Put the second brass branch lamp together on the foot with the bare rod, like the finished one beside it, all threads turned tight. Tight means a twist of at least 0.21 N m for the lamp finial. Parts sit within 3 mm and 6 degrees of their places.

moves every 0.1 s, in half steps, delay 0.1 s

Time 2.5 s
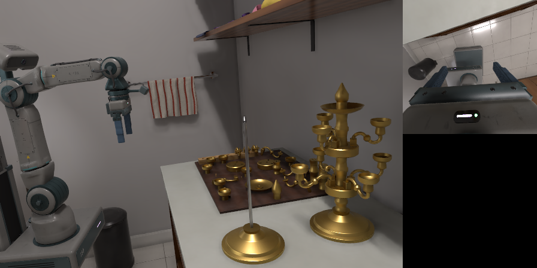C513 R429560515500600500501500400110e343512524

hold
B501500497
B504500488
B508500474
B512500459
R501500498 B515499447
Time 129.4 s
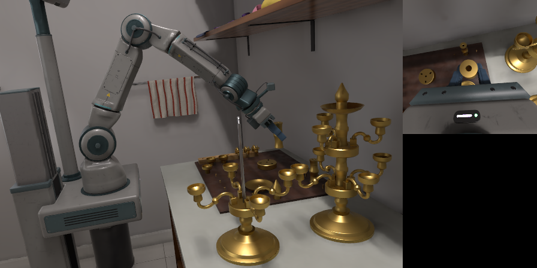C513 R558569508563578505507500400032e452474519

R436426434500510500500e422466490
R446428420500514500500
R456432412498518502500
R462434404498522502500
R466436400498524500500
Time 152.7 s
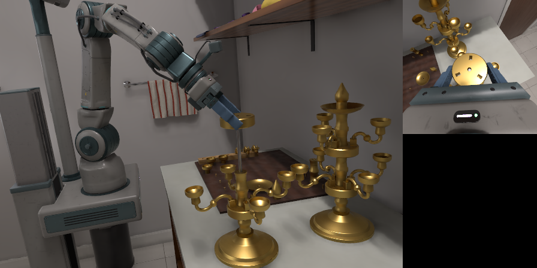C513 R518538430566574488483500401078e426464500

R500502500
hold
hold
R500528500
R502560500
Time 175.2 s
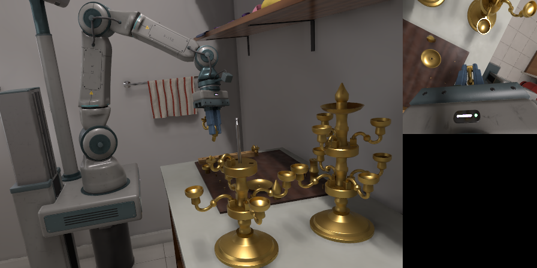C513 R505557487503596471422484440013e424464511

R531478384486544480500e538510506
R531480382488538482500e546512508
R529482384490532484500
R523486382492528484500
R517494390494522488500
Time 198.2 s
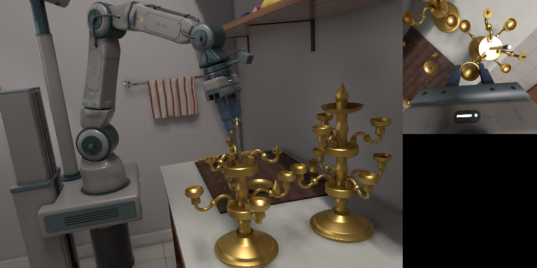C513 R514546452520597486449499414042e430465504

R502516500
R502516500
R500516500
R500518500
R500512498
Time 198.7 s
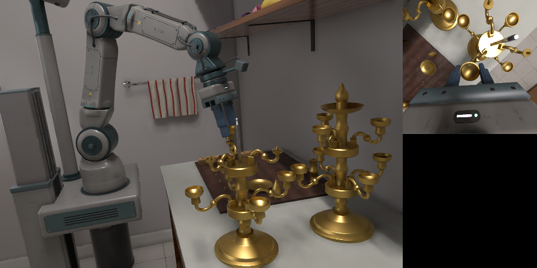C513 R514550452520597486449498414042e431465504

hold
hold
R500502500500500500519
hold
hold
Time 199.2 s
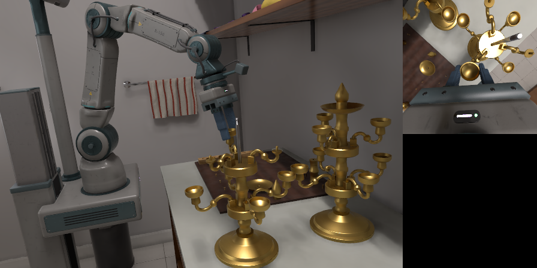C513 R514552452520597486449498414061e431465504

hold
hold
R498480502500502500500
R494452504500504500500
R490440526502508500500
R488448560502514500500
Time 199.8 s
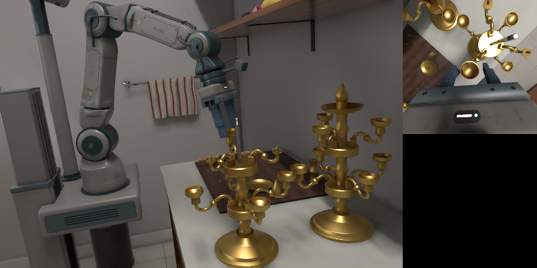C513 R513547452520597486448498415061e429465504

R488476590504524502500
R489506604504532502500
R491530606506540502500
R491540606506546502500
R491544604506554502500
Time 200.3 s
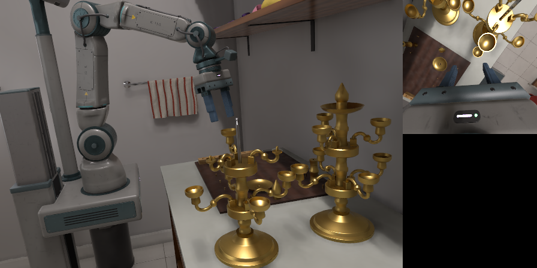C513 R510545476515598484427500431061e419463507

R491544602506562502500
R490544600506566502500
R490544598504568502500
R490544600502566502500
R493544602500564502500
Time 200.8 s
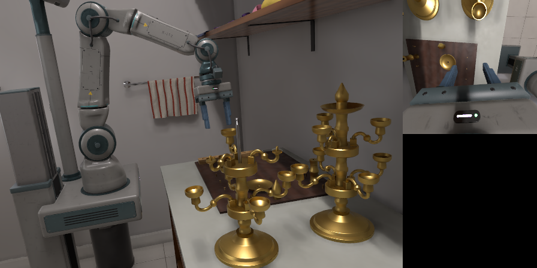C513 R507555499505598482404500474061e423463511

R493544604500560500500
R491546604500552500500
R491546604498542500500
R493546602498534500500
R493544604498528500500
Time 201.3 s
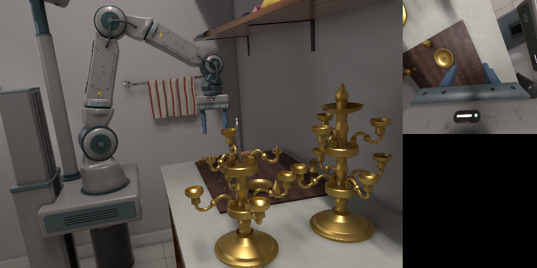C513 R505567528495598481403500525061e434467522

R493544602500520500500
R493544604500512500500
R493546604
R493546604e526526560
R493546604e524530562
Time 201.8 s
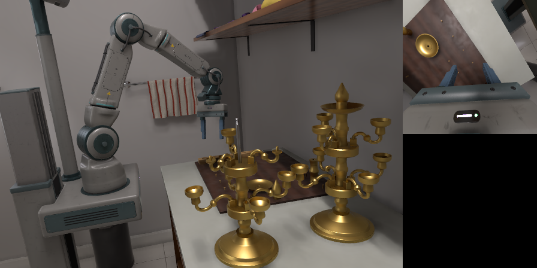C513 R503577551492598480407500537061e441471532

R495546602
R495550602
R494554598
R492558596
R494562576
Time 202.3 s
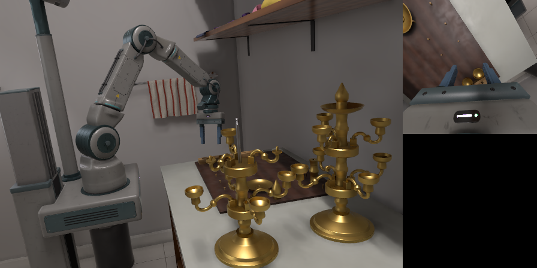C513 R501590577492598480407500537061e448480548

R496564548
R498550520
R500524506
hold
hold
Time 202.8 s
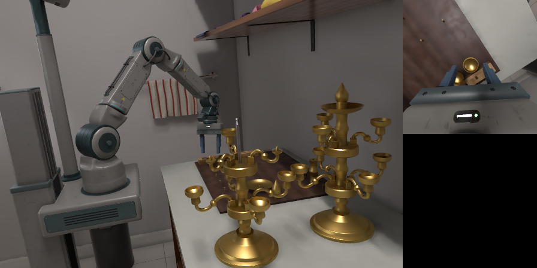C513 R500603589492598480407500537061e452489558

hold
R500502500500500500491
R500520498
R498540498
R498548498
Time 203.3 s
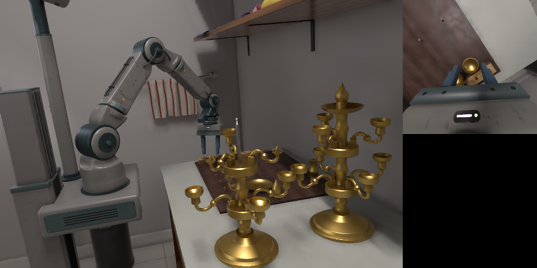C513 R500605588492598480407500537052e452489558

R498540500
R498522498
hold
R500500500
hold
R500500500502500500460
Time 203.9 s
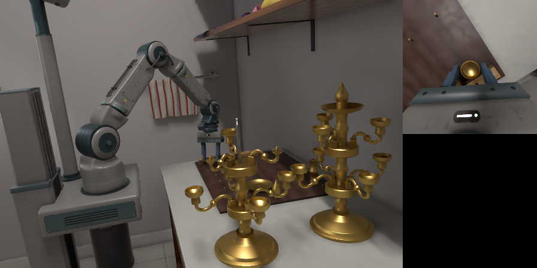C513 R500612588492598480407500537052e455493561

R500500500502500500460
R500498498500500500460
R500500500500500500490
R500494500500500500490
R500468498500500500490
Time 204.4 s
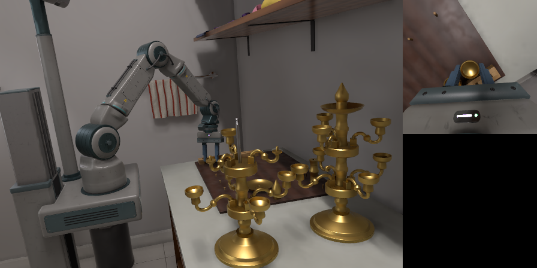C513 R500612588492598481407500537043e455493561

R502440492
R506418472
R512414446
R516418424
R520426412
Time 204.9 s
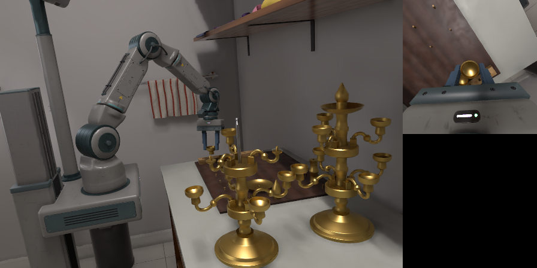C513 R502593579493598481407500537043e449482550

R520434406
R522440404
R522444404
R522444402
R522444402
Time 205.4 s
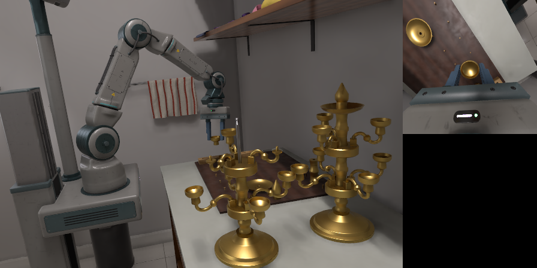C513 R507580557492598481407500537043e445475538

R521444400
R522446402
R522444402498496500500
R522444402500492500500
R522444402500488500500
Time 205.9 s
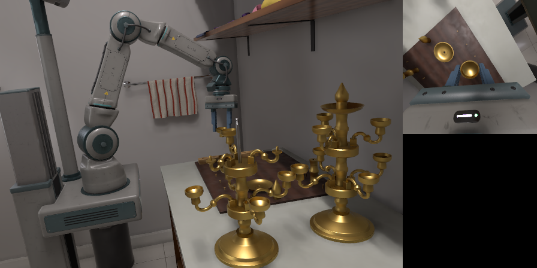C513 R512565533493598481406500535043e440470527

R522444402500486500500
R522446402500482500500
R524446402502478498500
R524448400502472498500
R523450398500468500500
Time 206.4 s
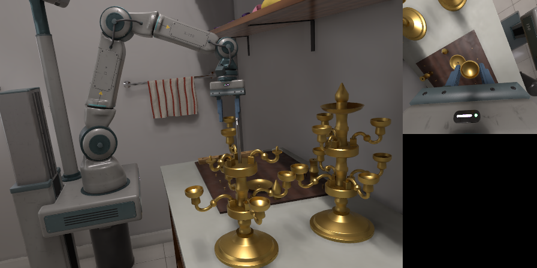C513 R518552508496598482402500520043e437467518

R523454398500466500500
R523462398500462500500
R523468398500460498500
R523474398500460498500
R525478398498462498500
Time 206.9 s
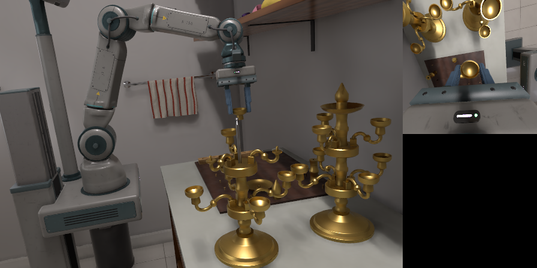C513 R524541482503598482401501488043e438467512

R525484396498462500500
R525488392498462498500
R525494390498464498500
R525498388496468498500
R527502390496474500500
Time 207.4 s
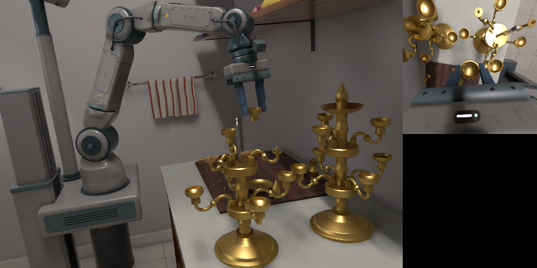C513 R531538454509598484410501457043e446470504

R525504388498478500500
R525504388498482498500
R523508392498484498500
R522512408498488498500
R516514426
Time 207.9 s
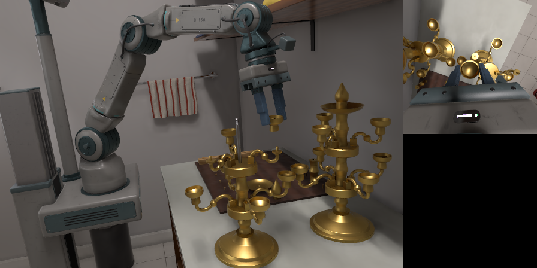C513 R538540424513598484419501441043e461481487

R508508458498498500500
R502502484498498500500
hold
hold
R492512512504500506500
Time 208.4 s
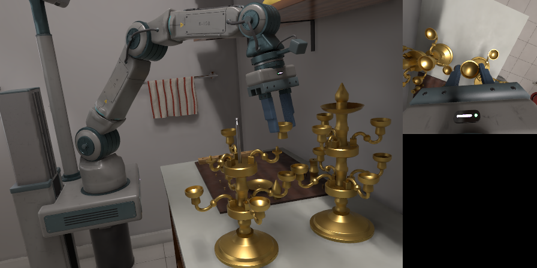C513 R539541419513598483420501440043e463484483

R486524524506500510500
R488526522504500508500
R494518510
R498514502
R500516500
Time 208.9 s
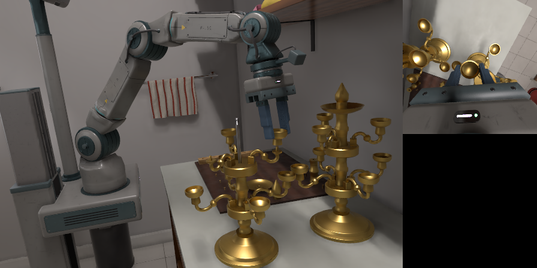C513 R537546422508599486420498440043e463484485

R500518500
R500518500
hold
R500504500
hold
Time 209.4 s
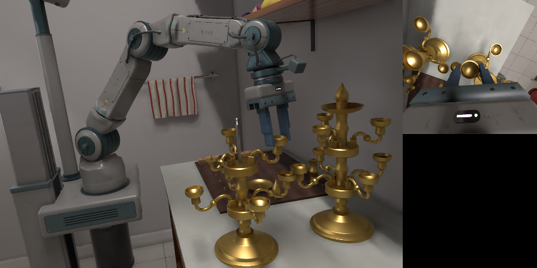C513 R537550422509599486420498440043e463484485

hold
R500500500500500502518
hold
R500500500
hold
R498484504
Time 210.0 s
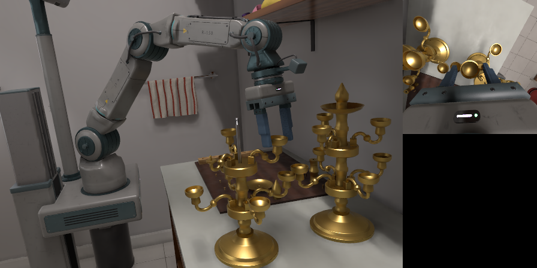C513 R537550422508599486420498440061e464484485

R498454510500502498500
R496442536
R490456574500502500500
R487480606500504502500
R485496618500504500500
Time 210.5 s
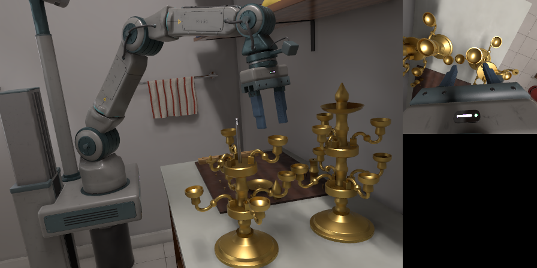C513 R536541432508599486419498441061e460480489

R485506618500506500500
R485512616500506500500
R487514616500506500500
R487516618502506500500
R485516616502508500500
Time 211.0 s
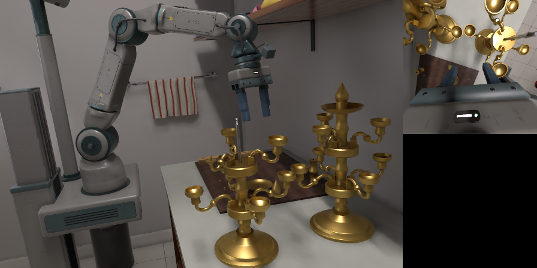C513 R532543462508598485417498445061e448471504

R487516616500510500500
R485516616500510500500
R485520616500510500500
R487526616500512500500
R487528614500512500500
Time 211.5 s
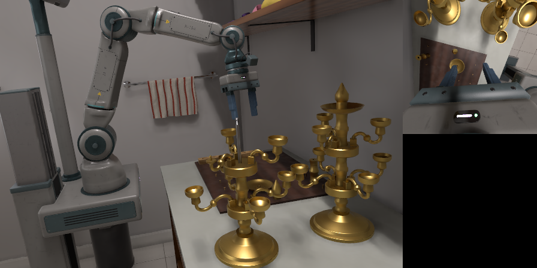C513 R527548495507598484412498453061e439468513

R487532614500512500500
R485536612500512498500
R487542610500514498500
R487546608500514498500
R487550606500512500500
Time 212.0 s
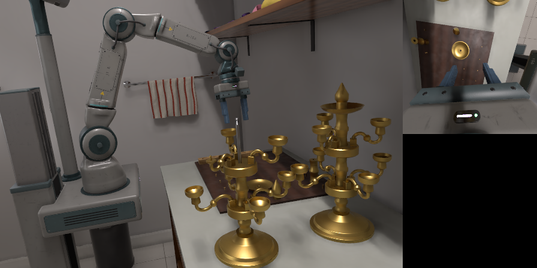C513 R524556520506598482407499463061e438468519

R487552606500512500500
R487556604500512500500
R487558604500510498500e528520540
R489556604500510498500
R487556604500508500500
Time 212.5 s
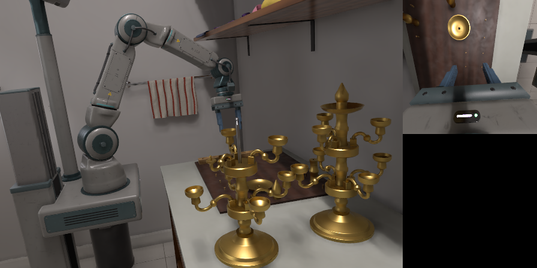C513 R520570547505598481404499472061e444472529

R487556604500508500500
R487556604500506498500
R487556604500506498500
R486558602500506500500
R488564600
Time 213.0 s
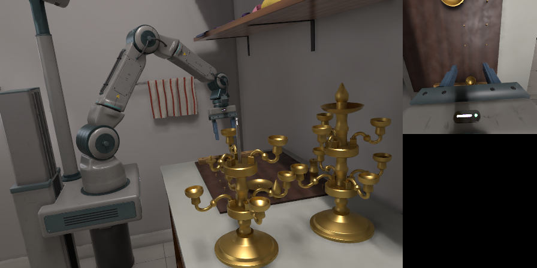C513 R516586576504598480402500479061e451482547

R488568596500504500500
R490570578
R494570552502502498500
R498556526502502498500
R498528508
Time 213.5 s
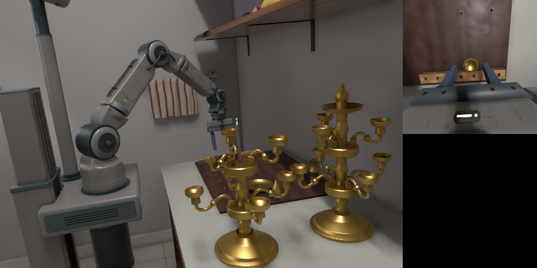C513 R514603593504598479402500482061e456494561

hold
R500498498
hold
hold
R500522496
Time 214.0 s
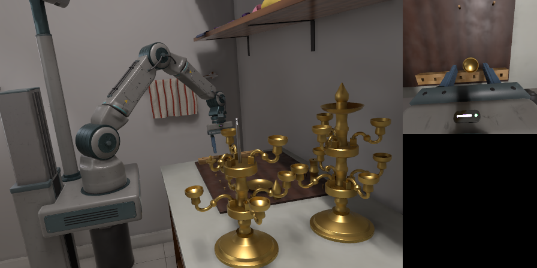C513 R514604593504598480402500482061e456494561

R498544494
R500552496
R500540498
R500522498
hold
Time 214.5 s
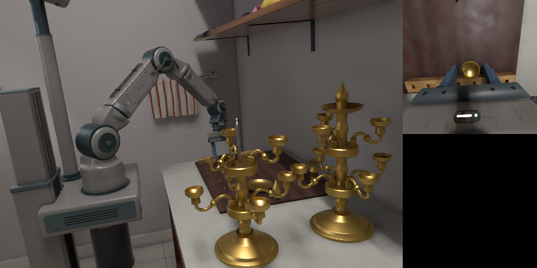C513 R514614592504598480402500482061e459498564

R500500500
hold
R500500500500500500460
R500500500500500500460
R500500500500500500460
R500500500500500500490
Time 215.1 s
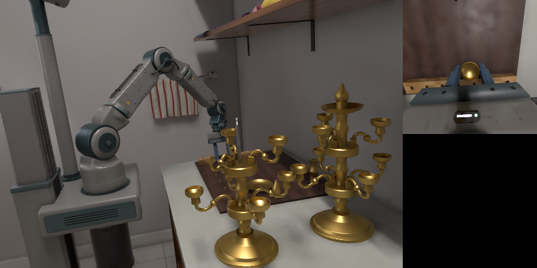C513 R514614592504598480402500482042e459498564

R500494500500500500490
R500468498500500500490
R500438492
R496416468
R494412440
R492416418
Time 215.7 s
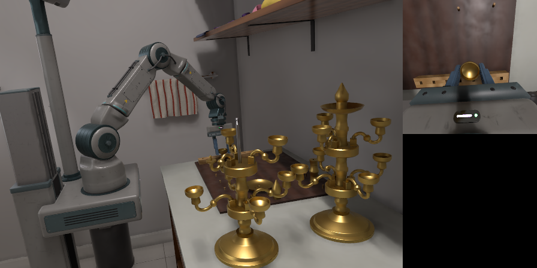C513 R514601588504598480402501482042e454489556

R492426408
R490436400
R490440398
R489442396
R489444396
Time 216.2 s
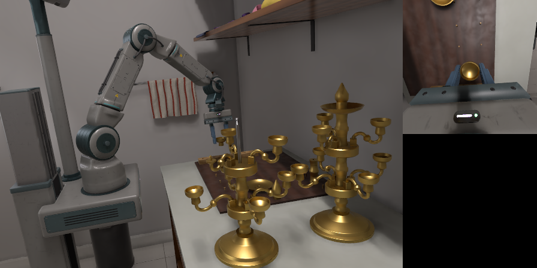C513 R511584564504598480402501482042e445475539

R489444394
R489444396
R489444396
R489444396
R489444396498498500500
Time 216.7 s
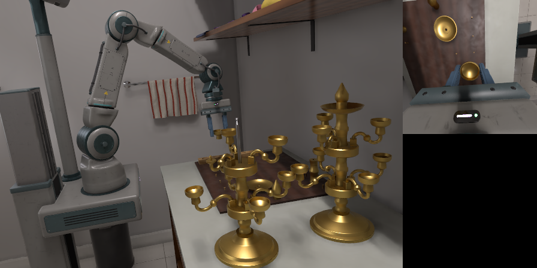C513 R509570538504598480402500482042e433467524

R489444396
R489444396500496500500
R489444396500496500500
R489444396498494500500
R489444396498494500500
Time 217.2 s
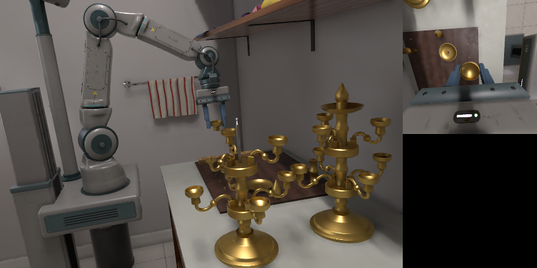C513 R506557514505598481402501479042e424464514

R489448394500494500500
R489454392500494500500
R489460390498492502500
R489464388498490500500
R489470386500490500500
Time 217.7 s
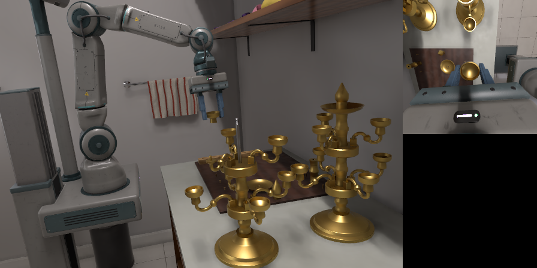C513 R504543484506598480404500472042e416463507

R487476384500492500500
R489482384498492500500
R489488384498492500500
R487492382498492500500
R489498382498492500500
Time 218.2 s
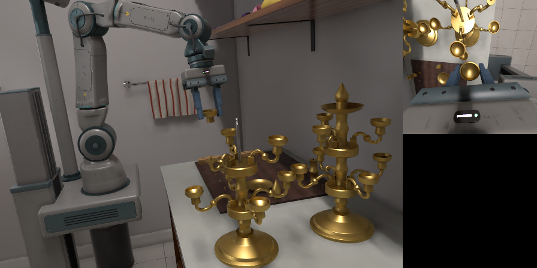C513 R501539458507598481406501466042e419463506

R491502382498494500500
R491504384500494500500
R495508384
R499512386498496498500
R508520402
